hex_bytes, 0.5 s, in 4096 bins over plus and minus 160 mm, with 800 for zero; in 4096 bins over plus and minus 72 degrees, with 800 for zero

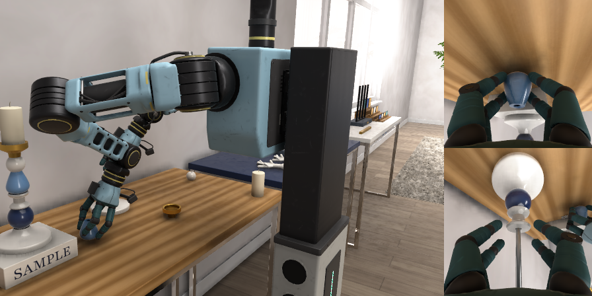R -349 345 1177, -55 79 -27, 44 0 -90, 48, tips 19 -32 131, 19 32 131, -19 32 131, -19 -32 131. L -341 452 947, -38 88 -27, 59 0 -81, 32, tips 19 23 130, 19 -25 131, -19 -21 131, -19 19 131. Base. Camera 485, 1 23 97, 100 -3 0

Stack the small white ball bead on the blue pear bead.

BF16554E380583A80491A80080080080080080080080080080080080066E6A23188BF7FC973DB78027DA7F980083D7E980083F7EF8007CD7F5800800800
